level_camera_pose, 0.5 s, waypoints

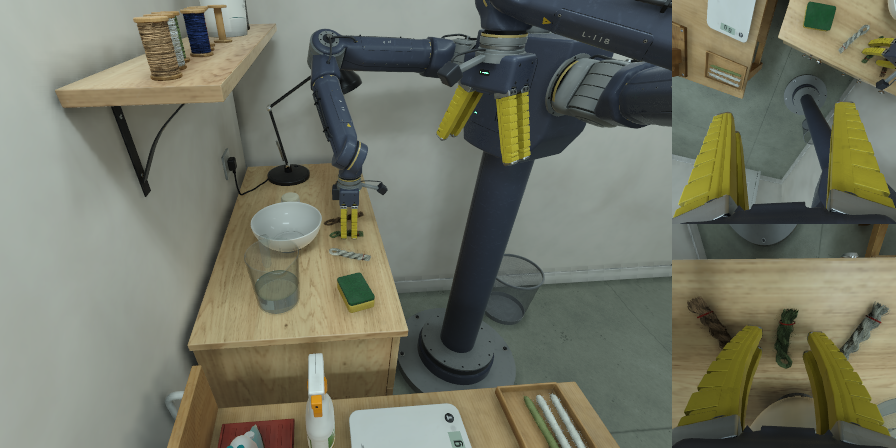R 29 603 858, 0 100 0, -5 0 -100, 56. L 243 237 572, 0 100 0, -54 0 84, 110. Camera 625, -1 56 83, 100 2 0
R507651464500600500495500400056 L561559393500600500446500584110

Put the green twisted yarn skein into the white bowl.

R507654465500600500497500400055
